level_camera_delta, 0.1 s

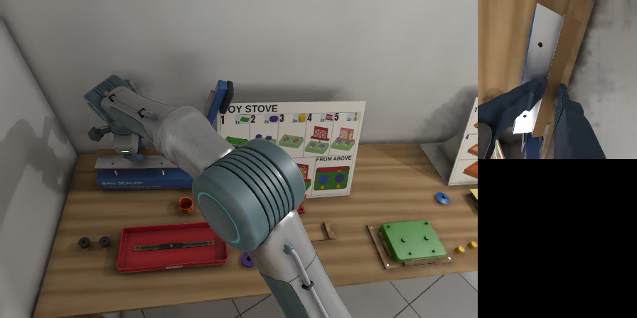R -224 625 521, -3 95 31, -8 -31 95, 21. Base. Camera 752, 7 78 63, 100 -9 0

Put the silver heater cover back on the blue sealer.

R500510500500500501494 B500500500
